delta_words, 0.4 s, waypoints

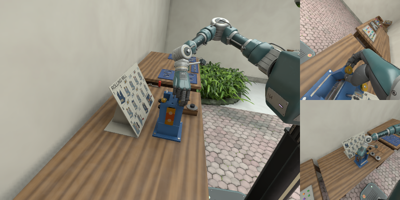R 180 380 679, -1 100 0, 2 0 -100, 23, tips 14 28 124, 24 64 126, 6 66 125, -10 43 56, -22 42 51. Base. Camera 1362, 4 49 87, 100 -8 0

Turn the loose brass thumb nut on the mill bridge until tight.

R left 4 up 2 near 2 ccw 51 open 12t501494500i500508500m501505499r500498507l500498505 B500500500
